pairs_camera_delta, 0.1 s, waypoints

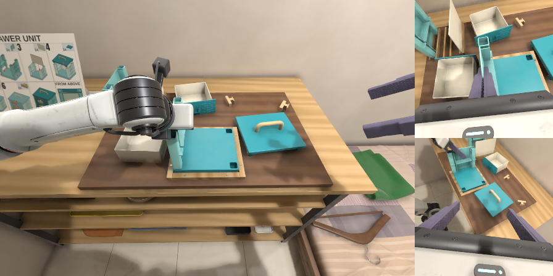R 323 -55 346, -58 18 79, 56 -61 56, 128. L -95 -35 508, -1 5 100, 100 0 1, 2. Base. Camera 484, 0 -67 -74

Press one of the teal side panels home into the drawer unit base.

R: position x=+0 y=+1 z=+0 | L: position x=+0 y=+3 z=+3 rotation rx=+0.4 ry=+0.2 rz=-0.7 grip=+18
